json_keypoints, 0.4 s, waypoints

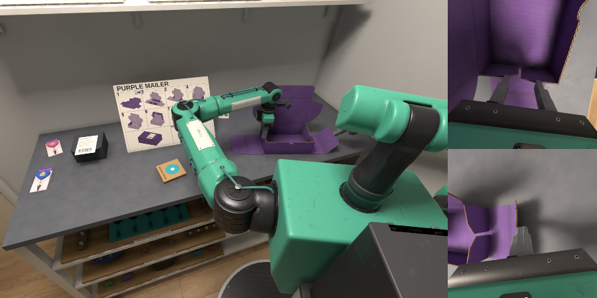R 677 -240 64, 36 37 -85, 25 -92 -30, 0. L 616 124 80, -1 -1 -100, -100 -8 1, 47. Base. Camera -259 271 747, 74 3 -67, 8 -100 4
{"right": {"points": [633.5, -284.8, 167.0, 674.0, -230.6, 67.4, 679.1, -249.0, 61.5]}, "left": {"points": [616.9, 124.8, 199.7, 582.5, 121.2, 80.0, 649.4, 126.8, 79.4]}, "base": [0.0, 0.0, 0.000]}

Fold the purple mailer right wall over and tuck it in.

{"right": {"points": [630.9, -238.1, 158.4, 672.7, -192.4, 55.1, 677.2, -211.3, 50.5]}, "left": {"points": [618.0, 124.6, 182.1, 585.3, 121.6, 61.9, 652.0, 127.7, 62.3]}, "base": [0.0, 0.1, 0.000]}
